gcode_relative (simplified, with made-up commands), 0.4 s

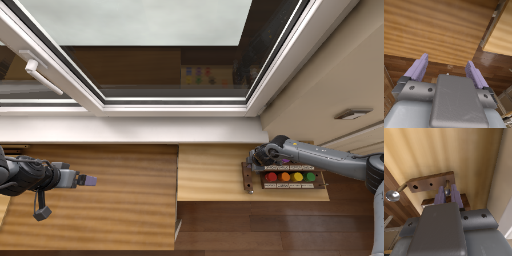R 363 -306 89, 0 0 -100, 100 0 0, 17. L 254 388 386, 0 0 -100, 0 -100 0, 94. Base. Head 0 69. Camera 216 0 986, 36 0 -93, 0 -100 0

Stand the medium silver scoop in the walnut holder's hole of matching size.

T1 G91 G1 X0.0 Y0.2 Z7.7 A0.0 B0.0 C0.0 S0.0
